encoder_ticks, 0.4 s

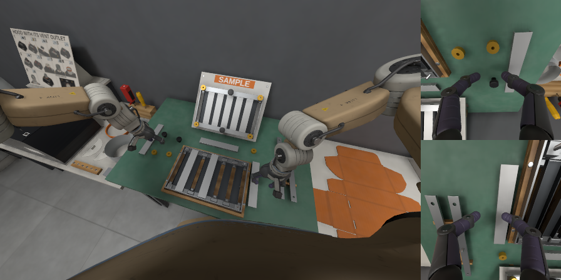R joints 91 34 -122 132 -65 -20 116, 245 -246 48, 0 0 -100, 39 92 0, 39, tips 0 -28 146, 0 28 147. L joints 91 22 -116 80 -50 -5 34, 504 191 63, 27 -13 -96, 42 91 -1, 38, tips 0 28 146, 0 -27 146. Torso joints 597. Base. Camera 90 -10 597, 58 -8 -81, -14 -99 0
3083,2436,660,3549,1308,1816,3367,39,0,-28,146,0,28,147,3079,2303,729,2957,1478,1993,2435,38,0,28,146,0,-27,146,597,0,0,2048

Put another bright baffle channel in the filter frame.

3084,2434,661,3551,1307,1817,3372,39,0,-27,146,0,28,146,3040,2362,715,2878,1598,2003,2310,38,0,27,145,0,-27,146,597,0,0,2048
